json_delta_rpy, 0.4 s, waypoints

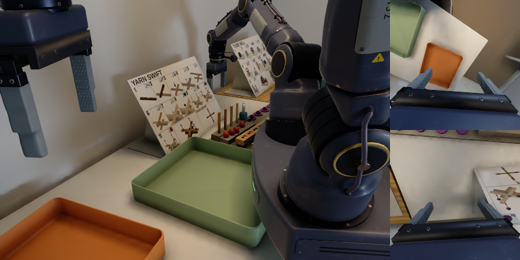R 305 -738 113, 0 0 -100, 42 91 0, 110. L 419 323 405, 0 0 -100, 0 100 0, 110. Base. Camera 226 628 540, 12 -90 -42, -99 -12 -3

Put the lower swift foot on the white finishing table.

{"right": {"position": {"x": 6.5, "y": 13.1, "z": 0.4}}, "left": {"position": {"x": 0.1, "y": 0.1, "z": -0.1}}, "base": {"forward": 0.1, "left": 0.1, "turn_left": 0.0}}
